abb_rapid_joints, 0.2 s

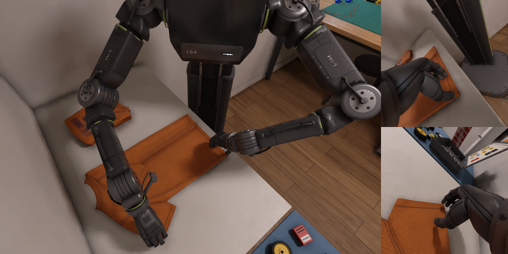R joints 49 29 -64 70 64 -43 -14, 601 -111 30, 1 1 -100, 71 70 2, 38, tips 13 14 104, 18 65 105, 3 65 105, -11 65 102, -23 67 92. L joints 62 42 -104 112 96 -54 -76, 285 76 30, -1 -1 -100, 71 70 -1, 38, tips 12 -14 104, 18 -64 105, 3 -64 105, -10 -65 103, -23 -67 92. Torso joints 766. Base. Camera 736 12 738, -60 -8 -79, -12 99 -1
T_ROB_R: MoveAbsJ [48.8,29.0,-64.4,69.7,64.3,-42.9,-13.7], vmax, fine, tool0;
T_ROB_R: g_MoveTo 38.0;
T_ROB_R: Set_thumb [12.7,14.1,104.2];
T_ROB_R: Set_index [17.7,64.8,105.0];
T_ROB_R: Set_middle [3.4,64.6,105.3];
T_ROB_R: Set_ring [-10.6,64.9,102.4];
T_ROB_R: Set_little [-23.4,66.6,91.7];
T_ROB_L: MoveAbsJ [61.9,41.8,-103.8,111.6,95.7,-53.8,-76.1], vmax, fine, tool0;
T_ROB_L: g_MoveTo 37.7;
T_ROB_L: Set_thumb [12.4,-14.1,104.2];
T_ROB_L: Set_index [17.7,-64.5,105.5];
T_ROB_L: Set_middle [3.3,-64.4,105.2];
T_ROB_L: Set_ring [-10.3,-65.0,102.5];
T_ROB_L: Set_little [-23.2,-66.8,92.2];
Set_torso [765.6];
Set_base [0.0,0.0,0.0];

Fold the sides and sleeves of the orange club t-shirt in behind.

T_ROB_R: MoveAbsJ [47.7,28.1,-64.2,67.5,64.4,-40.4,-15.1], vmax, fine, tool0;
T_ROB_R: g_MoveTo 37.6;
T_ROB_R: Set_thumb [12.9,14.5,104.1];
T_ROB_R: Set_index [17.7,64.4,105.0];
T_ROB_R: Set_middle [3.4,64.4,105.2];
T_ROB_R: Set_little [-23.4,66.8,91.7];
T_ROB_L: MoveAbsJ [60.7,40.9,-103.9,109.3,95.8,-53.3,-77.7], vmax, fine, tool0;
T_ROB_L: g_MoveTo 37.9;
T_ROB_L: Set_thumb [12.5,-14.0,104.2];
T_ROB_L: Set_index [17.7,-64.5,105.4];
T_ROB_L: Set_little [-23.1,-67.0,92.2];
Set_base [0.1,0.1,0.0];
